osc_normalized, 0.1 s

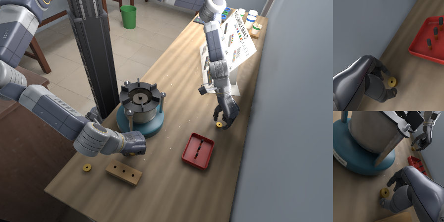R 551 -103 27, 0 0 -100, -4 100 0, 21, tips 15 22 125, 15 72 125, 6 44 74, -10 40 66, -22 39 59. L 628 280 29, 0 0 -100, -100 -4 0, 21, tips 15 -21 125, 15 -72 126, 6 -43 74, -10 -40 66, -22 -39 60. Base. Camera 847 -221 649, -48 41 -77, 55 83 10

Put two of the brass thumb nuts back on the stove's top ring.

[-0.001, 0.003, -0.022, 0.004, -0.004, 0.000, 0.57, 0.000, 0.000, 0.000, 0.000, 0.000, 0.000, 0.000, 0.000, 0.000, 0.000, 0.000, 0.000, 0.000, 0.000, 0.000, 0.003, 0.000, -0.023, 0.000, 0.000, 0.000, 0.56, 0.000, 0.000, 0.000, 0.000, 0.000, 0.000, 0.000, 0.000, 0.000, 0.000, 0.000, 0.000, 0.000, 0.000, 0.000, 0.000, 0.000, 0.000]
